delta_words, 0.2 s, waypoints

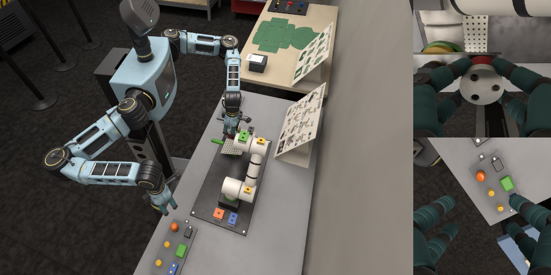R -204 821 325, 1 100 0, 61 0 -79, 58, tips 18 -37 131, 19 37 131, -19 37 131, -19 -37 131. L 70 920 729, 0 100 0, -38 0 -92, 19, tips 19 17 129, 19 -18 130, -19 -20 130, -19 19 130. Base. Camera 1896, -5 80 60, 100 6 0

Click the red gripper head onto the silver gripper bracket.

R right 1 tipaway 0 open 1t500499500i500500500m500501500r500499500 L left 1 down 2 away 1 tipaway 0 close 14t500495498i500509497m500509497r500491497
